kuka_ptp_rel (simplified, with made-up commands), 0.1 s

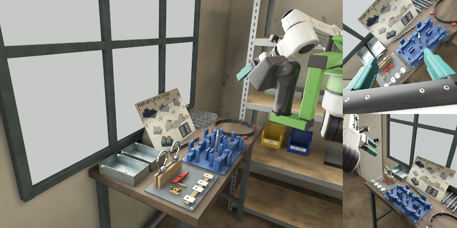R joints 73 116 -40 134 -84 95 94, 656 -1 448, 74 -10 -67, -30 -93 -19, 94. Torso joints 372. Base. Camera 186 841 630, 69 -64 -34, -67 -74 2

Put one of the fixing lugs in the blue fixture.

PTP_REL {A1 -4.44, A2 -0.69, A3 -3.65, A4 1.15, A5 -2.88, A6 0.47, A7 2.83}
SET_torso({t1 0.9})
